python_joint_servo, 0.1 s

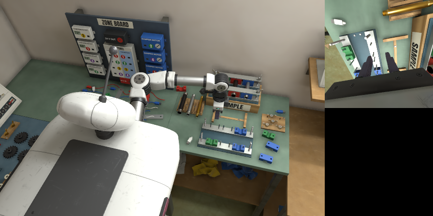R joints -18 101 90 99 79 88 6, 680 -276 962, 0 -1 -100, 100 5 0, 37. Torso joints 638. Base. Camera -185 -329 2034, 60 24 -76, 29 -95 -8
arm.servo_j([-0.313, 1.771, 1.572, 1.721, 1.373, 1.535, 0.111])
arm.gripper.move(0.037)
torso.move(0.638)
base.move(0.000, 0.000, 0.000)

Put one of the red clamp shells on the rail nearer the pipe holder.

arm.servo_j([-0.386, 1.764, 1.575, 1.662, 1.378, 1.544, 0.220])
